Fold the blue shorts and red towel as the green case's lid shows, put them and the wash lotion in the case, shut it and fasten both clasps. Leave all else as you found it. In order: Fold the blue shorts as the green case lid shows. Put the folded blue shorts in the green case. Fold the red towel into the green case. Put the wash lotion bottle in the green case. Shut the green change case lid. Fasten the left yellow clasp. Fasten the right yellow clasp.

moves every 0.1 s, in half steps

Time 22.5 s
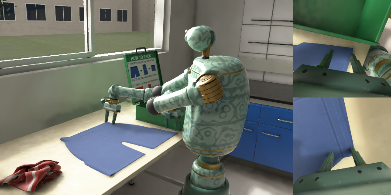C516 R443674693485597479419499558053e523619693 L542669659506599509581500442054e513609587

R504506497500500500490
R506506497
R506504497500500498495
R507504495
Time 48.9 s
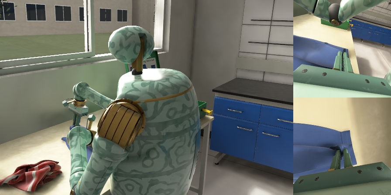C516 R403654626481598503422483560010e479625605 L462641557555534576581500441005e452645450

R509500511 L509500511 B503506500
R509498509 L509498509 B503506500
R505498505 L505498505 B502505500
R505498505 L505500505 B502504500
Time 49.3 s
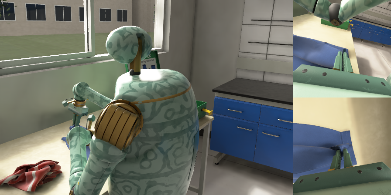C516 R403654625481598503422483560010e479625604 L462641557555534576581500441005e452645450

R505500507 L505500507 B502503500
R503500504 L503500504 B501502500
R502498502 L502498502 B501502500
L504498500
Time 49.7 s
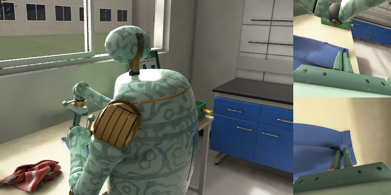C516 R403654626481598503422483560010e479624603 L462641557555534576581500441005e451645450

R502498500
hold
hold
hold
hold
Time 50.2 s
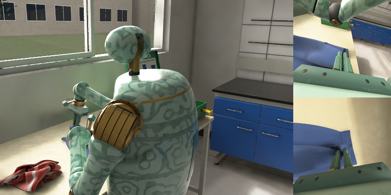C516 R403654626481598503422483560010e479624603 L462641557555534576581500441005e451645450

hold
hold
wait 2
R500500500504500497500
R500502500511500493500 L500500498
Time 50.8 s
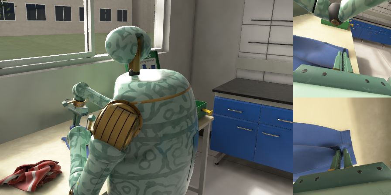C516 R403654626482598504421483560010e478624603 L462641557555534576581500441005e451645450

R500504500517500490500 L500502498
R500504500520500488500 L498502498
R500504502522498487500 L498504498
R500504502524498485500
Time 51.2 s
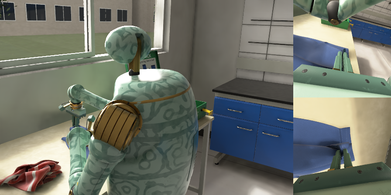C516 R403655626492598520419482556010e476624603 L462642557555534576581500441005e451645449

R500506500524500485500 L500502498502500498500
R500504500522500485500 L498502498
R500504502522498485500 L498504498
R500504502524498485500
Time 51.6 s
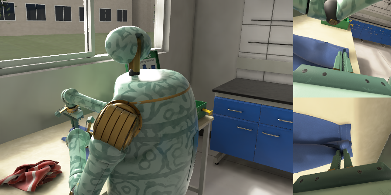C516 R403657627502593536417482552010e472624601 L461643557555533576581500441005e452645449

R500504500524500487500 L500502500
R500502500524500487500 L498502498
R500502502522498485500 L498502498
R500502500522498485500 L498502498
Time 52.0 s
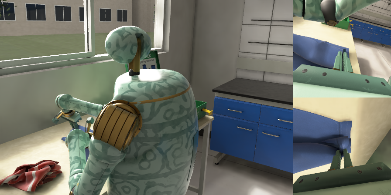C516 R403657627512585551414483549010e468624598 L461644557555533576581500441005e452645449

R500504500522500485500 L500502498502500498500
R500504500524500485500 L500504498
R500506498524500485500 L498504498
R500506498522500485500
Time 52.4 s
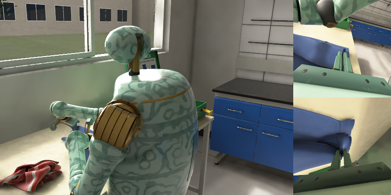C516 R402659627521573565413484546010e464625594 L461645556556532577581500441005e452646448

R500506498522500485500 L498502498
R500506500522498485500 L498504498
R498506498522498485500
R498506498522500485500 L500502500
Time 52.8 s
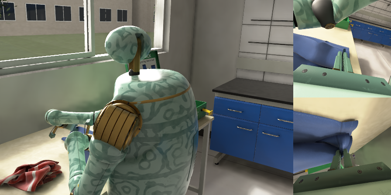C516 R402660627528561575411487544010e460626590 L460645556556532577581500441005e452646448

R500506498522500485500 L500502500
R500506498522500485500 L498502498502500498500
R499506496522500485500 L498502498
R499506496520500486500 L500504498
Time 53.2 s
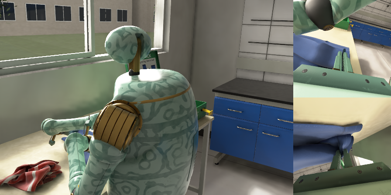C516 R402662626535542584410491542010e455626585 L460646556556531577581500441005e453646448

R498504498516498488500 L500502498
R500502498511498491500
R500500498507500495500
hold
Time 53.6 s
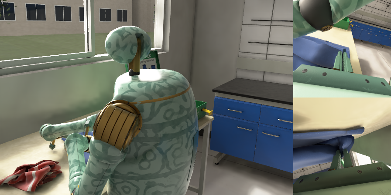C516 R402662626537534587409493541010e452626582 L460646556556531577581500441005e453646447

L500500500
hold
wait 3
R502498500500500500525
hold
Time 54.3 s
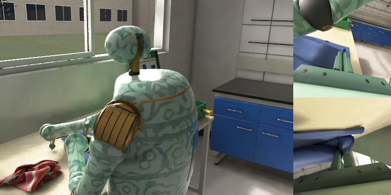C516 R402662626537533587409493541019e452626582 L460646556556531577581500441004e453646447

hold
hold
hold
hold
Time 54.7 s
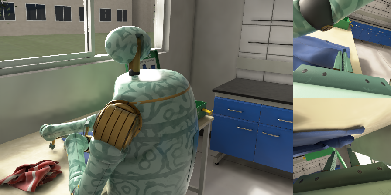C516 R402662626537533587409493541035e452626582 L460646556556531577581500441005e453646447

R493496493496502503500
R484492484491502507507
R473486475485504508500
R467482470481506510511
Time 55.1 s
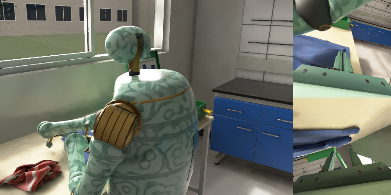C516 R398661623537540584410492543042e450624580 L460646556556531577581500441005e453646447

R467478470478506511500
R473478473478504513503
R478474479478504515500
R482474484478504515500
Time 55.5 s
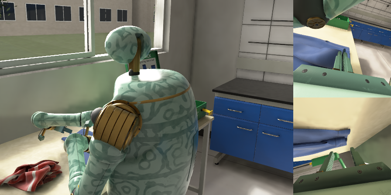C516 R392656617535557574413491548051e446622578 L460646556556531577581500441005e453646447

R487472488476502515500
R493470493476500517503
R498466498476500517500
R500464500476500517500e505512493
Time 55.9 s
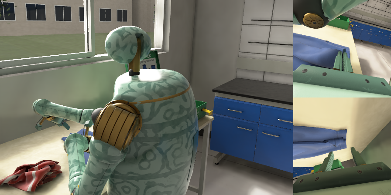C516 R390650616527573562414490550054e447623578 L460646556556531577581500441005e453646447

R502464502476500517500e501514478
R502466502478500517503e494512469
R502464502478500517500e486504466
R502464500476500517500e482496466
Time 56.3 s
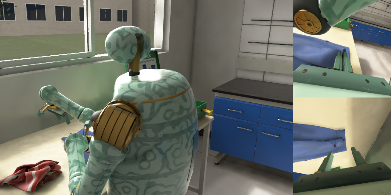C516 R390643616518585550415488552057e445625573 L460646556556531577581500441005e453646447

R502464500476502517500e476488465
R502464500478502517503e474482467
R502470500482500514500e477482473
R502478500487500508500e482484482
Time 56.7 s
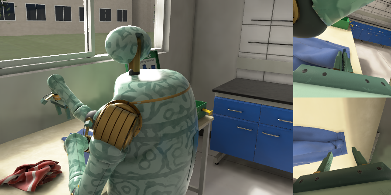C516 R391635616505595532417486554060e440622566 L460646556556531577581500441005e453646447

R502488500494500503500
hold
R500498498
hold
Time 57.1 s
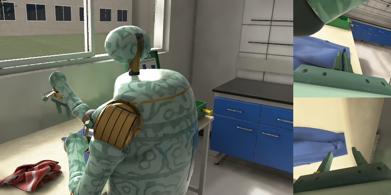C516 R391634616504596529417486555060e439620565 L460646556556531577581500441005e453646447

hold
hold
R507506505498500502500 L500498498502500498500
R517514510494500501504 L500496498504500497500
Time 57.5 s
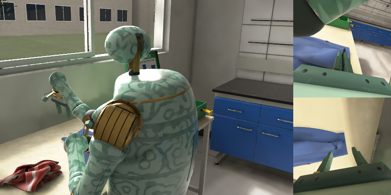C516 R391635616503596529418486555060e439621565 L460646556556530577581500441005e453646447

R526522517492500501500e506510499 L500496498507500495500
R532526520490502501500e506510499 L500494496509500495500
R534528522490502501500e510510501 L499494496511500493500
R536530522490500501504e510510503 L499492496511498493500
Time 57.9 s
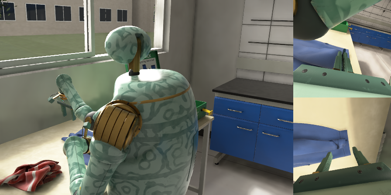C516 R397640621503598522418490556064e441623565 L459645555557523579581500441005e455647446

R536530522490500501500e509510505 L499492496511500493500
R536530522488502501500e507508507 L499494496509500493500
R536530522488502501500e507506507 L499494496509500493500
R536530522490500501505e507504507 L500492496511500493500
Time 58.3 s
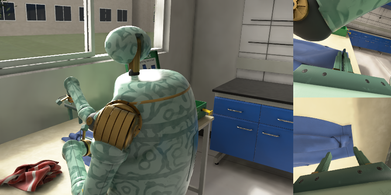C516 R404646625502599514418494558068e443625567 L459644554557516580581500442005e457648446

R536528522490500501500e507504509 L500492496511500493500
R534530520490502501500e509504511 L499494496509500493500
R532534518490502501500e512508514 L499494496509500493500
R528536518490500501500 L499492496511500493500
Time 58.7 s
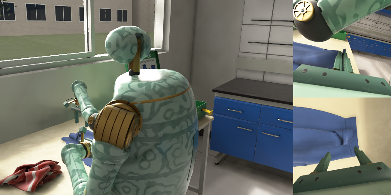C516 R412654630502600505419498558073e445626569 L458643553558506581581500442005e459649445

R528538518494500501500 L499494496511500493500
R524540515498500502503 L499494496511500491500
R523544513498500502500 L500492496511500491500
R521542513498500502500 L501492494509500493500
